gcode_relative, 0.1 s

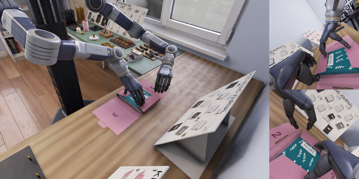R 499 126 782, 2 1 -100, 99 12 2, 96, tips 14 -11 123, 21 106 124, 4 108 125, -13 107 121, -28 105 102. L 560 241 812, 20 -45 -87, -42 76 -49, 33, tips 15 -22 125, 21 -70 125, 4 -70 125, -12 -71 122, -28 -73 109. Base. Camera 899 -300 1324, -52 56 -64, 70 71 5

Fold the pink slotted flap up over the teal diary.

T1 G91 G1 X0.0 Y0.0 Z0.0 A0.0 B0.0 C0.0 S95.8
T1 M100 (thumb) 0.9 -0.8 -0.4
T2 G91 G1 X-0.5 Y16.5 Z-3.8 A-0.5 B-0.9 C0.9 S31.7
